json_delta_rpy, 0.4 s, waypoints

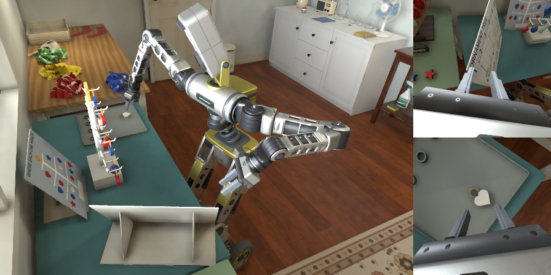R 150 -684 87, 19 -29 -94, -84 -55 0, 56. L 321 365 317, 59 -37 -72, -58 -81 -5, 36. Base. Camera 833 878 1026, -52 -62 -58, -78 63 2

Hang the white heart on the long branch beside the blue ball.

{"right": {"position": {"x": 12.0, "y": -18.2, "z": -66.4}, "rotation": {"roll": 0.0, "pitch": 0.1, "yaw": -1.5}}, "base": {"forward": 0.0, "left": -0.1, "turn_left": 0.0}}
